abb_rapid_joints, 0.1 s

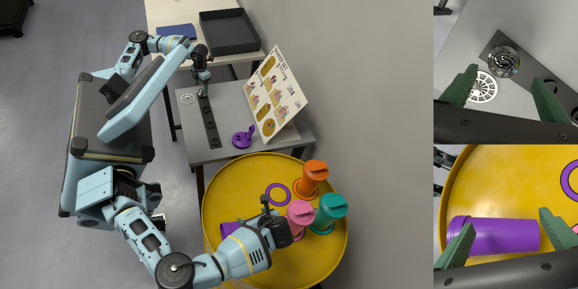R joints 143 64 -121 85 -42 81 -90, 502 -354 131, -11 59 -80, 98 20 1, 86. L joints 125 74 -96 109 -88 90 -121, 456 417 79, 1 0 -100, 42 -91 0, 72. Torso joints 397. Base. Camera 289 -697 1078, 13 58 -80, 98 -21 1
T_ROB_R: MoveAbsJ [142.7,64.1,-120.7,85.3,-41.8,80.6,-89.7], vmax, fine, tool0;
T_ROB_R: g_MoveTo 86.0;
T_ROB_L: MoveAbsJ [124.8,74.4,-95.7,108.6,-87.9,90.3,-121.0], vmax, fine, tool0;
T_ROB_L: g_MoveTo 72.4;
Set_torso [397.1];
Set_base [0.0,0.0,0.0];

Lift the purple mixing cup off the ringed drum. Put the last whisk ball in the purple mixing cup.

T_ROB_R: MoveAbsJ [144.3,60.0,-119.8,88.5,-53.6,88.9,-102.4], vmax, fine, tool0;
T_ROB_L: MoveAbsJ [124.7,74.4,-95.8,108.6,-87.9,90.1,-121.0], vmax, fine, tool0;
Set_torso [398.2];
Set_base [-0.1,0.0,0.0];
